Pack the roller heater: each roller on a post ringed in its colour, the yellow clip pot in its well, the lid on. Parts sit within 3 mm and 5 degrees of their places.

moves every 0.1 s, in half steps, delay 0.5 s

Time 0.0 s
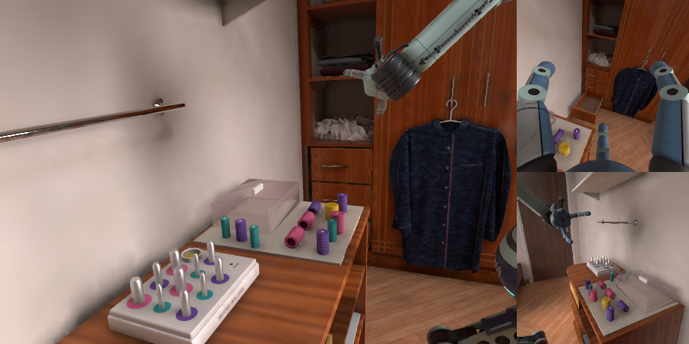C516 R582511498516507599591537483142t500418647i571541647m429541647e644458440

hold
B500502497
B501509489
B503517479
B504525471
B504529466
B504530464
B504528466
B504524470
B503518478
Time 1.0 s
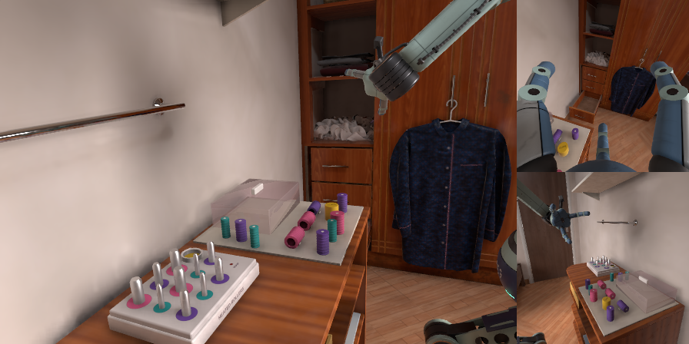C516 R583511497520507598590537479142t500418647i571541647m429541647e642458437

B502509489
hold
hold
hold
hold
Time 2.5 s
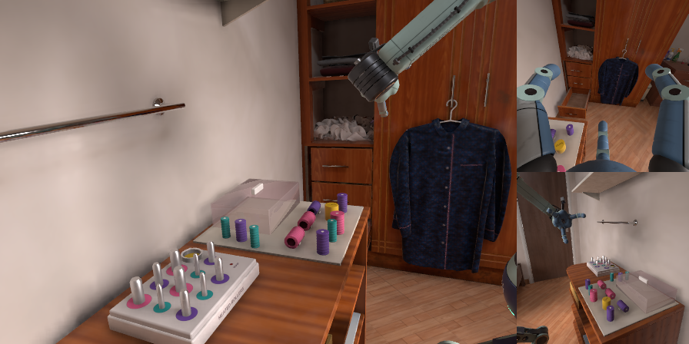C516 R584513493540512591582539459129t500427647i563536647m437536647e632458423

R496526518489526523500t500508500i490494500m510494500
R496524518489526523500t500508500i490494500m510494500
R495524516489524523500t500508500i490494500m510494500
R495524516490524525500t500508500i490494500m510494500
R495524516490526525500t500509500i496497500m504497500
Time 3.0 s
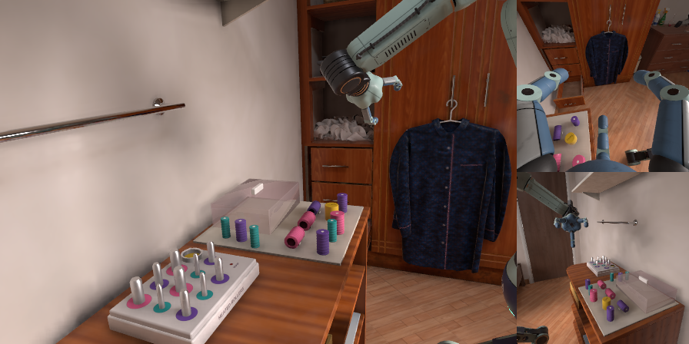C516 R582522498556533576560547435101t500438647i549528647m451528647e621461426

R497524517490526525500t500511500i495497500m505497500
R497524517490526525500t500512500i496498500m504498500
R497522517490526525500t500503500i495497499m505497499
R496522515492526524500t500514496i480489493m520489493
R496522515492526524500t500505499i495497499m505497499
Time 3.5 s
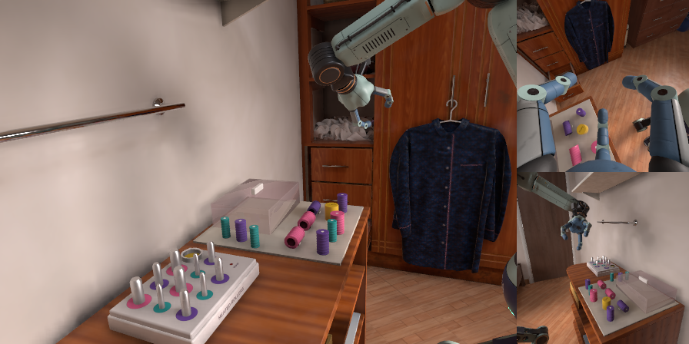C516 R581530502562553557531550419070t500450647i534520647m466520647e615464431

R496522515490526525500t500516496i485492494m515492494
R497524517492528524500t500497502i510506503m490506503
R497522517491528522500t500496502
R498522514491528522500
R498522514491528522500
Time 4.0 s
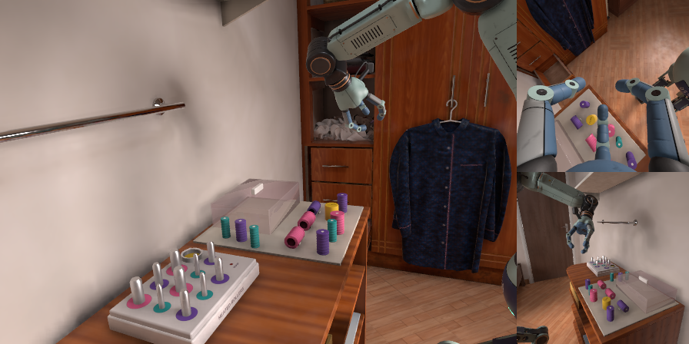C516 R580537506560572536498546411040t500466645i522512644m478512644e612467437

R499522516491528522500
R499524516491528522500
R499524516491528522500
R498522514490528521500
R498522514490528521500
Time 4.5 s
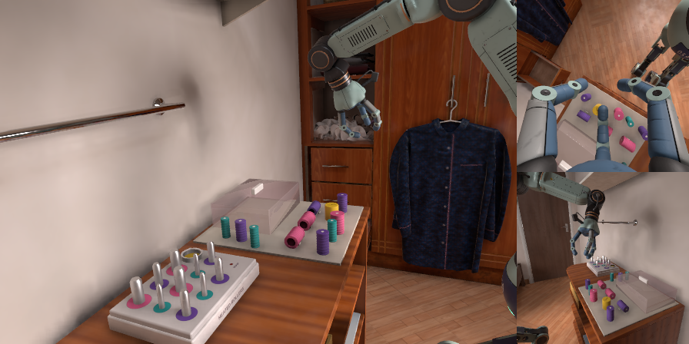C516 R579544509549586515466535413051t500466647i529517646m471517646e611470443

R499524516490530521500
R499524516490530521500
R498524514489530519500
R498524514489530519500
R498524514489530519500
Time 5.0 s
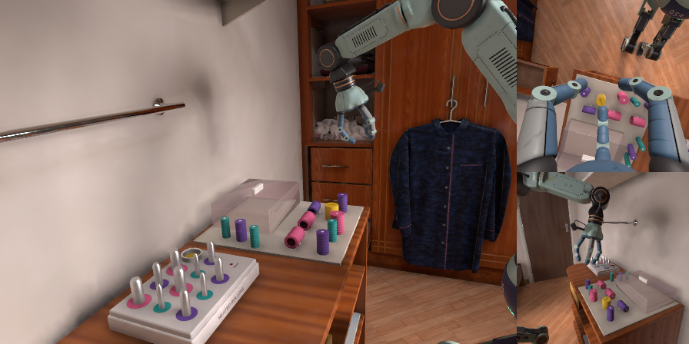C516 R578551514530595494436515425053t500466647i530517646m470517646e612472451

R501524515487530520500
R501524515487530518500
R498524514488530517500
R498524514488530517500
R500524513486530516500
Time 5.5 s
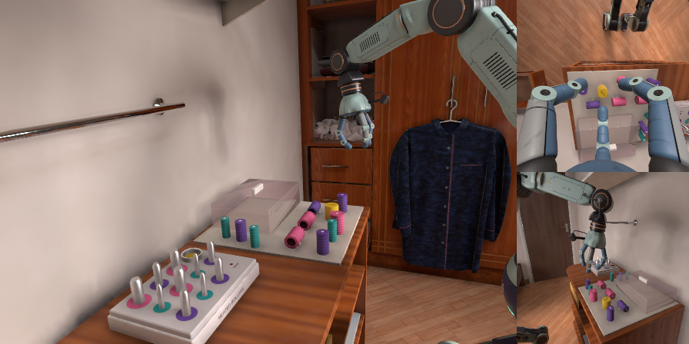C516 R577557517508597479416495446053t500466647i530517646m470517646e614475458

R500526513486530516500
R498526514487532515500
R498526514485532514500
R500526513485530514500
R500526513485530514500
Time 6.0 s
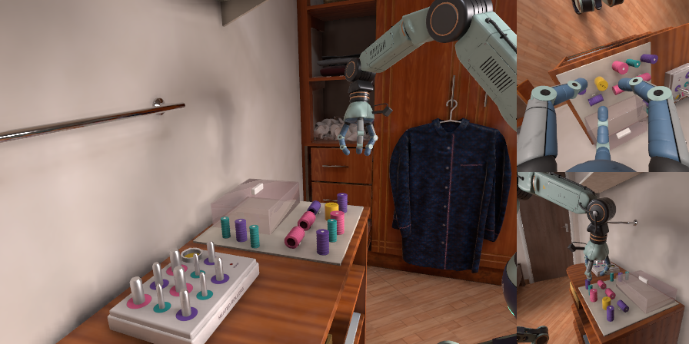C516 R576563520487594469407477470053t500466647i530517646m470517646e617477463

R498526514485530514500
R498528514485532514500
R498528514484532513500
R498528514484530513500
R498530514484530513500
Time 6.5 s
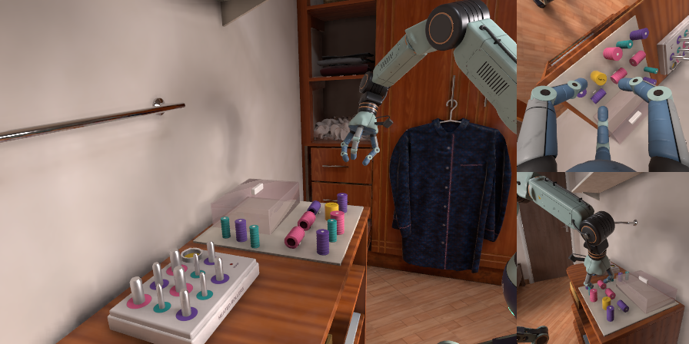C516 R575571524462585463408461505053t500466647i530517646m470517646e620482472

R499530516483530511500
R499530516483530511500
R496532515481532512500
R497534517481532512500
R497536517483530511500
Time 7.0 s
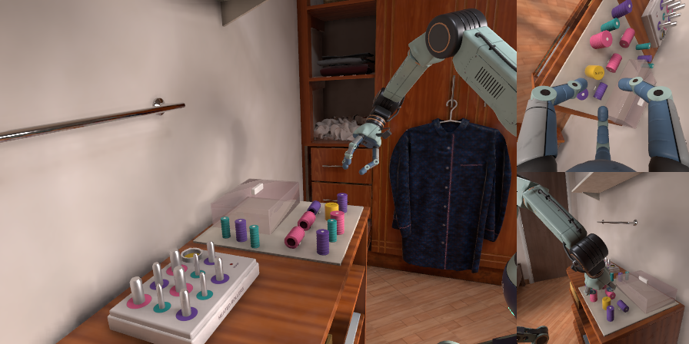C516 R574578528444575465418454534053t500466647i530517646m470517646e623485477

R497536517485528510500
R496530515487522506500
R497524513491516504500
R499514507495510503500
hold
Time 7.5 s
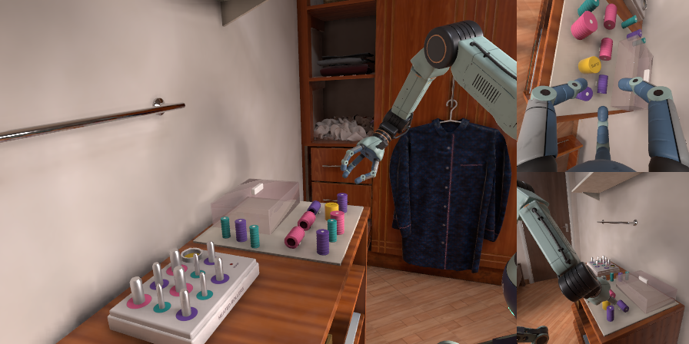C516 R573586533427562472437455563053t500466647i530517646m470517646e625491483

hold
hold
R485522496
R471542496
R473544496
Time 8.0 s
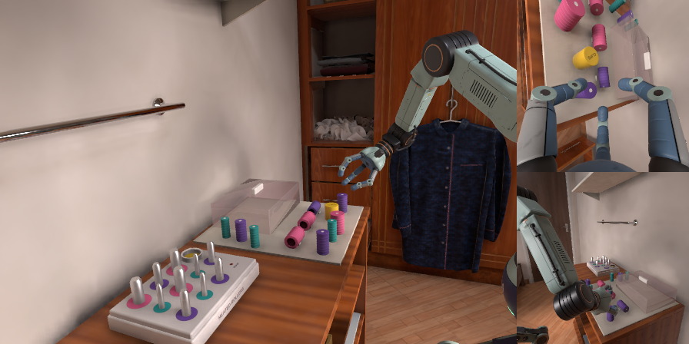C516 R572592536420556478450458576053t500466647i530517646m470517646e626497488

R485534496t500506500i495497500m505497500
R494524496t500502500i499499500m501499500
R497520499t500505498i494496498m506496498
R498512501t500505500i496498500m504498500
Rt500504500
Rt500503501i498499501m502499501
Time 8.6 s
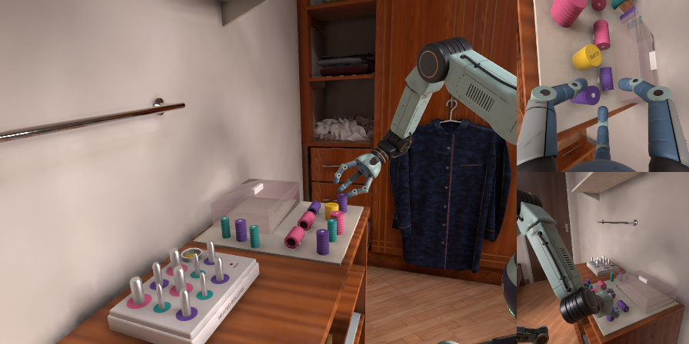C516 R568599536420556478450458576053t500466647i530517646m470517646e623501490

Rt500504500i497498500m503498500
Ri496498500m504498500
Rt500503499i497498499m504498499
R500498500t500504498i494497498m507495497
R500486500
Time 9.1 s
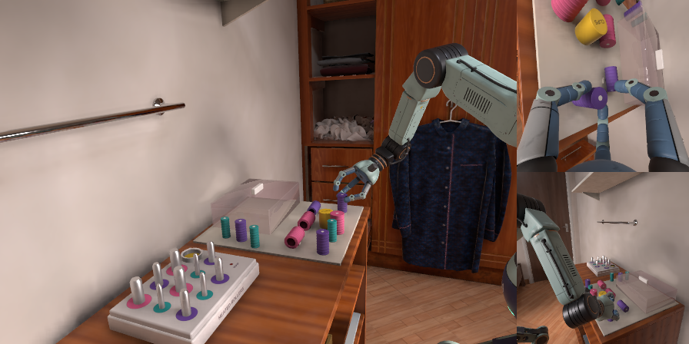C516 R567603535420556478450458576039t500473646i524514646m476514646e622504491

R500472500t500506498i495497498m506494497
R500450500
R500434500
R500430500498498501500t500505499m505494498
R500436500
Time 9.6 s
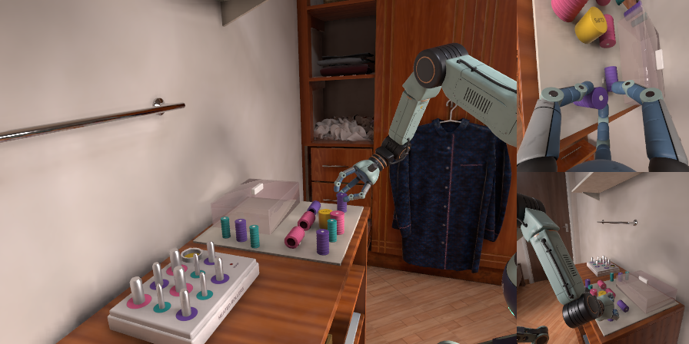C516 R567603535420556478450458576031t500476646i518511645m479513646e622503491

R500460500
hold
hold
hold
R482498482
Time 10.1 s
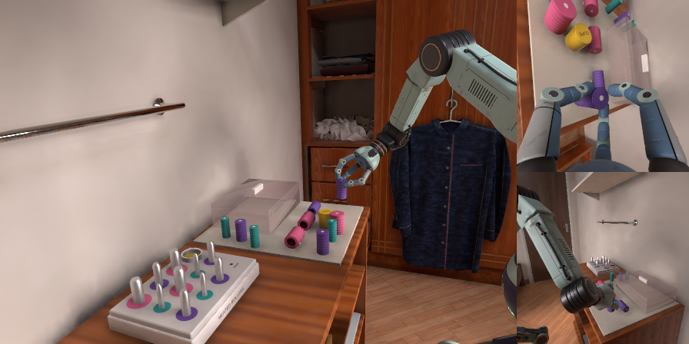C516 R567589535420556478450458576027t500477646i515509644m480514646e624495486

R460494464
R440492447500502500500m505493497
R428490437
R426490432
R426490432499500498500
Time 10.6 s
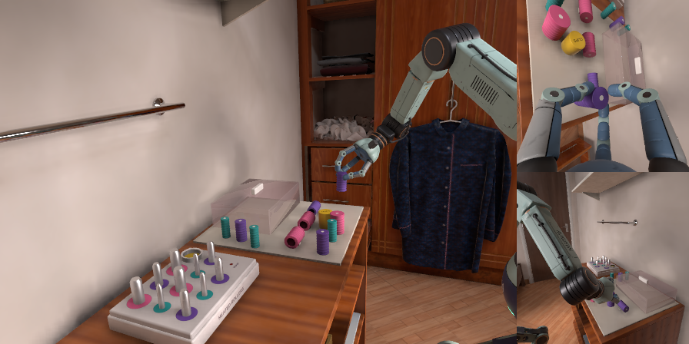C516 R567584535420556477450459576027t500477646i515509644m480514646e624493484

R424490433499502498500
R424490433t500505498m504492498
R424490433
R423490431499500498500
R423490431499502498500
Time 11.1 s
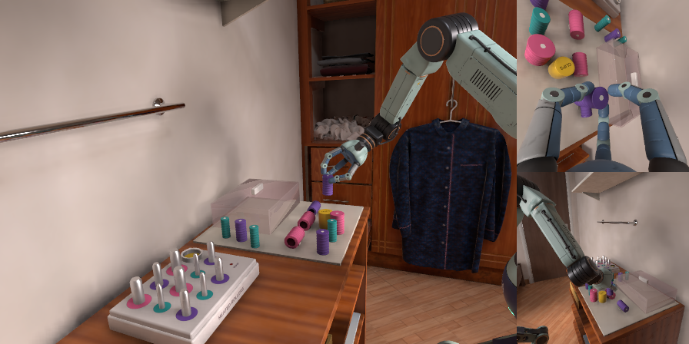C516 R550582521420556478451459576027t500477647i515509644m480514646e617487475

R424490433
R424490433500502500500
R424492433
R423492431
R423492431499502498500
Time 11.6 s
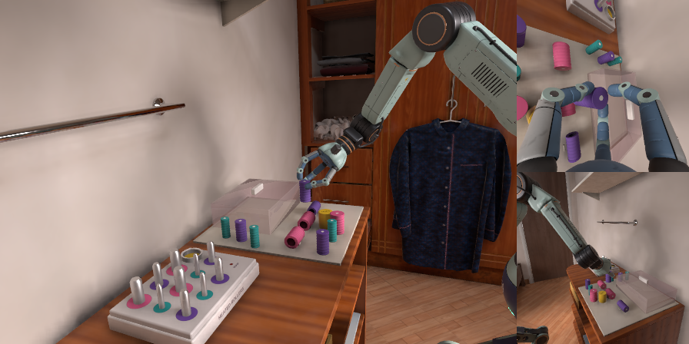C516 R529579503420557479451460577028t500477646i515509644m478513647e608482463

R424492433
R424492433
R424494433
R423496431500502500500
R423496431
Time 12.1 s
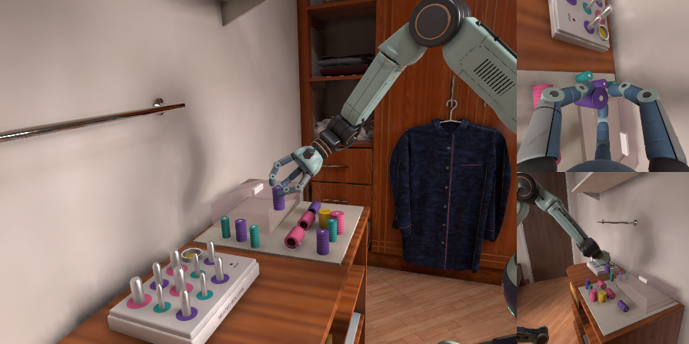C516 R508577484420557480452460578028t500477646i515509644m478513647e601480453

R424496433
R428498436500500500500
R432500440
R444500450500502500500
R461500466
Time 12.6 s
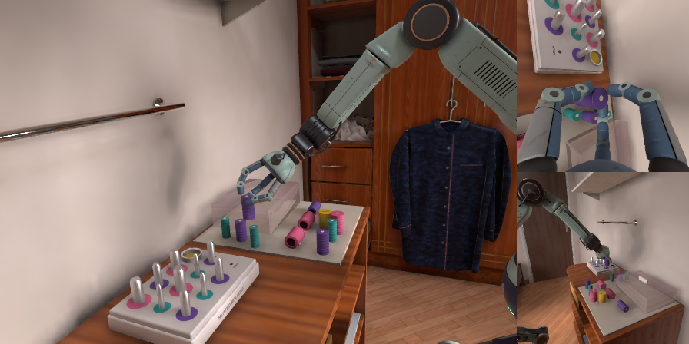C516 R485575464421558481453461579028t500477646i515509644m478513647e591483444

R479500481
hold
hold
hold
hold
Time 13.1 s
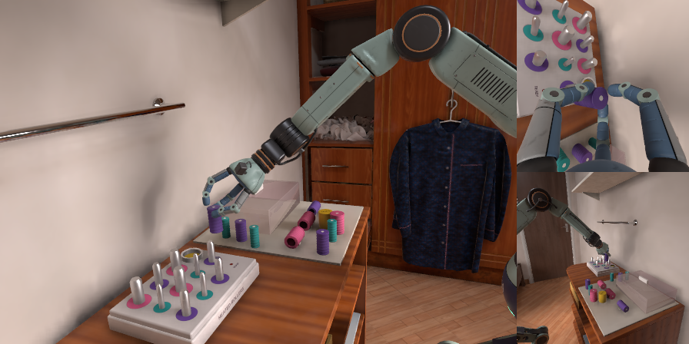C516 R467575448421558481453462580028t500477646i515509644m478513647e583489438

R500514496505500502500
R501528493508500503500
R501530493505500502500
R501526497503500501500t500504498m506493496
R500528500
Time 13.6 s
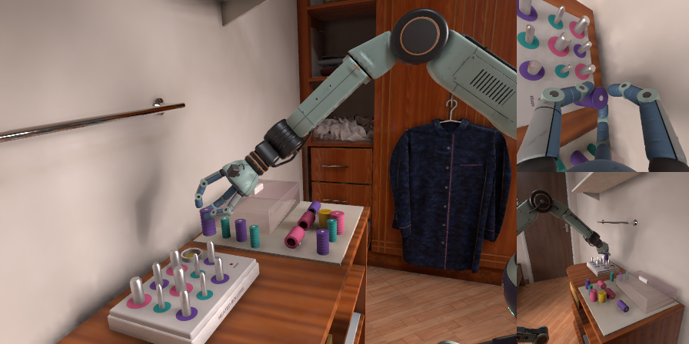C516 R465575447421558482453461580028t500477646i515509644m478513647e583489438

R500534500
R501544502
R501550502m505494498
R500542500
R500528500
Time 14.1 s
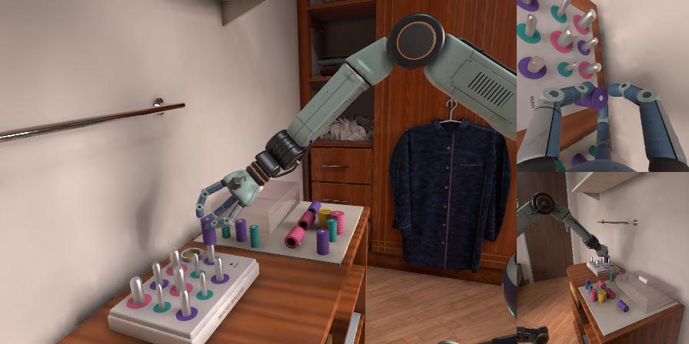C516 R465581446420557484454457578028t500476646i515509644m479512646e581491437

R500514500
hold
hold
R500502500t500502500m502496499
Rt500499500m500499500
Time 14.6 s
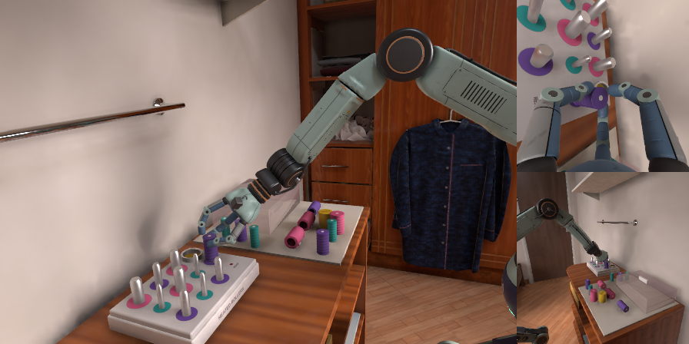C516 R465593446420557484454457578028t500476646i515509644m479512646e576498439

Rt500498500i502501500m498501500
Rt500496500i504502500m496502500
Rt500493500i509505501m494503500
Ri509505502m495502500
Rt500497500i508505502
Ri505503502
